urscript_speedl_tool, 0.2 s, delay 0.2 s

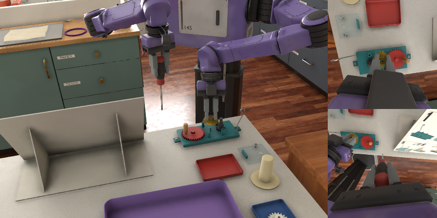R -40 461 992, -1 100 0, -88 -1 -47, 30. L 127 636 971, -3 93 -37, -100 0 7, 18. Base. Camera 730, -3 52 85, 100 6 0

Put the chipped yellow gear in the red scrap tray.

speedl(in_tool([0.000, 0.000, 0.000, 0.00, 0.00, 0.00]), a=5) # right
rq_move(200) # right
speedl(in_tool([0.177, -0.065, 0.106, -0.31, 0.03, 0.77]), a=5) # left
rq_move(255) # left
set_base([0.000, 0.000, 0.00])
